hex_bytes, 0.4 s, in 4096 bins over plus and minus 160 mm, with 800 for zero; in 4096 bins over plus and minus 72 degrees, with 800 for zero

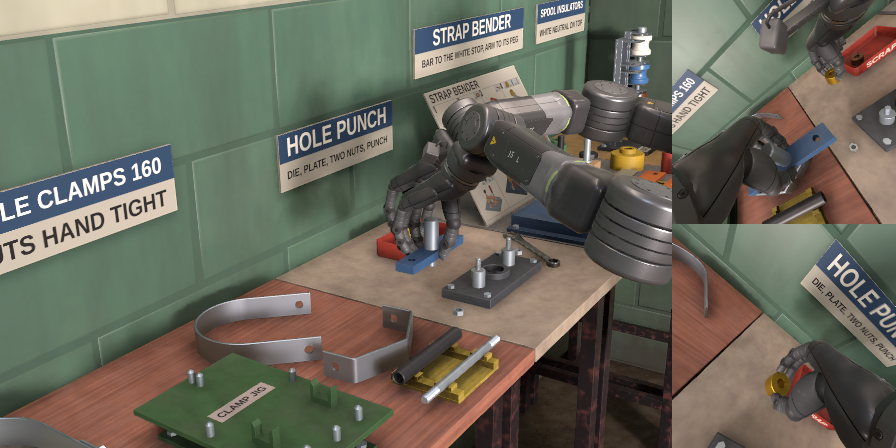R 114 498 1405, 0 100 0, -83 0 55, 29, tips 15 26 124, 24 70 125, 6 70 125, -10 43 56, -22 42 51. L 127 453 1178, 0 100 0, 80 0 -60, 25, tips 16 -28 124, 20 -68 125, 4 -68 125, -12 -67 121, -28 -66 109. Base. Camera 606, -1 33 95, 100 4 0

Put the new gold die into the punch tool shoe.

5E640B7F0803801841D9F8008008008008008008008008008008008008008008008068037FD800800800E66800800800800800800800800800800800800800800800800800800
